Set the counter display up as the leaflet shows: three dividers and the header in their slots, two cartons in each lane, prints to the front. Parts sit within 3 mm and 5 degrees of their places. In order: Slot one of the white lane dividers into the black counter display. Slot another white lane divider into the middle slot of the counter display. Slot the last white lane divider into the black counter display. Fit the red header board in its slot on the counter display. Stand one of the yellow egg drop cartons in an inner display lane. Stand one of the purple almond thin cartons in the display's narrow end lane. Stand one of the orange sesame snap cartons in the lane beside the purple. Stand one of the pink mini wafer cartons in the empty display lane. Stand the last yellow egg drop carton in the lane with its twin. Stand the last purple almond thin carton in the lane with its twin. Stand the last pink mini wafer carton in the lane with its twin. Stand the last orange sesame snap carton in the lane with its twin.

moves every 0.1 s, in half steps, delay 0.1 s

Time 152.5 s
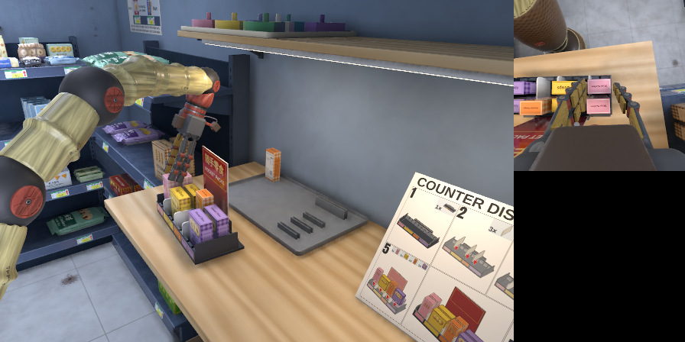C523 R442604498466591477447501585058e426535416

R494452489500504498500
R490460486497516491500
R487472483494532485500
R487484483492548478500
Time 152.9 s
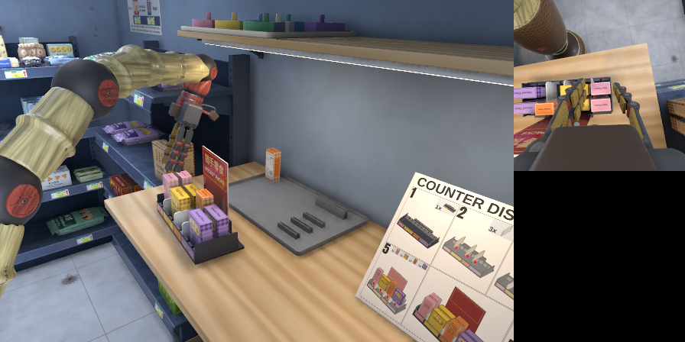C523 R440597496468592479457506590058e423530412

R490486486490560474500
R492490486491566472500
R494492489493566472500
R492492488497566473500
